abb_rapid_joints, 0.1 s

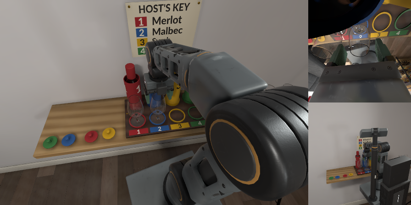R joints 2 -11 122 0 70 5, 359 -12 171, -1 0 -100, -12 -99 0, 77. Torso joints 369. Base. Camera 12 139 592, 59 -23 -77, -36 -93 0
MoveAbsJ [2.3,-11.2,122.4,0.0,69.5,4.8], vmax, fine, tool0;
g_MoveTo 76.6;
Set_torso [368.7];
Set_base [0.0,0.0,0.0];

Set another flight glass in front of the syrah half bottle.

MoveAbsJ [5.3,-13.0,118.6,0.0,75.0,2.3], vmax, fine, tool0;
